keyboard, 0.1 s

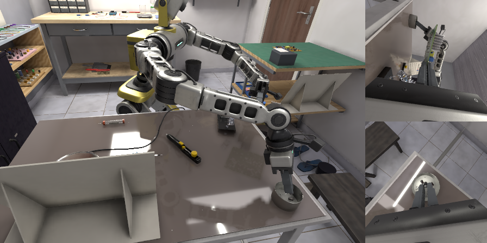R 310 466 368, 30 89 -35, -48 -18 -86, 8. L 316 391 713, -33 0 -94, 0 -100 0, 1. Base. Camera 1242, 2 57 82, 100 -3 0

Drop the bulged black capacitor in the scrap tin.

R> f6 z15 L> x1
